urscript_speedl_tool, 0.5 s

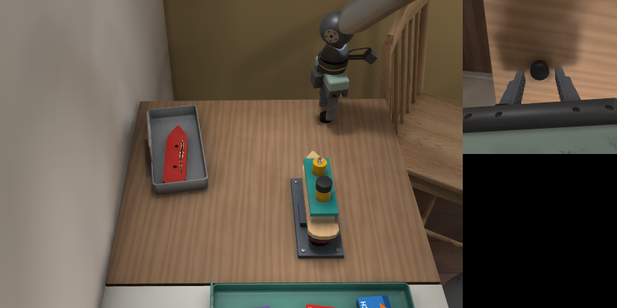R 218 893 1096, 0 100 0, 19 0 -98, 44. Base. Camera 929, -1 69 72, 100 2 0

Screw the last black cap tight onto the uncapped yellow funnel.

speedl(in_tool([0.000, 0.000, 0.038, 0.00, 0.00, 0.00]), a=5)
rq_move(152)
set_base([0.000, 0.000, 0.000])
